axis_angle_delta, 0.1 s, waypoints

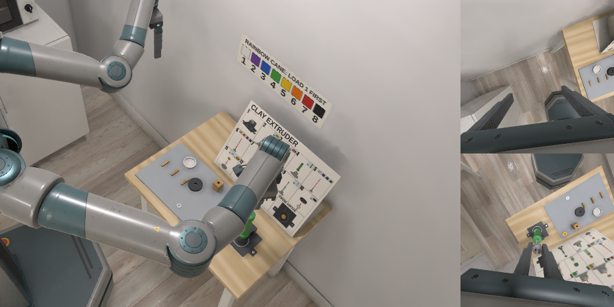R 677 -424 286, 0 0 -100, 41 91 0, 24. L 675 308 310, 0 0 -100, 0 -100 0, 128. Base. Camera 146 -857 1434, 39 44 -81, 85 -51 13

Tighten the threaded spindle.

right position: 0.0 -0.1 0.1; rotation: 0.00 0.00 -1.00 49.9; gripper: 1.8
left position: 0.0 0.0 0.0; rotation: -0.68 -0.74 -0.04 0.1
base: 0.0 0.0 0.0
